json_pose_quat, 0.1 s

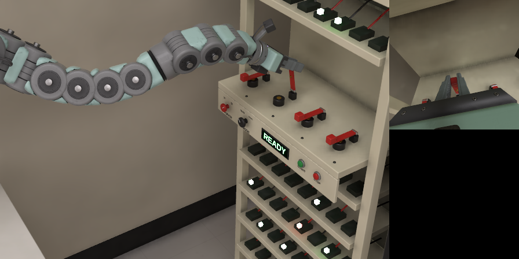R 934 -150 1108, 86 0 -51, 0 -100 0, 18. Camera -87 -1307 1966, 42 70 -57, 85 -53 -2
{"arm": {"position": [0.934, -0.150, 1.108], "rotation": [0.000, 0.868, -0.001, 0.497], "gripper": 0.018}}

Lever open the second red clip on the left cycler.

{"arm": {"position": [0.953, -0.151, 1.105], "rotation": [0.002, 0.866, 0.001, 0.500], "gripper": 0.015}}
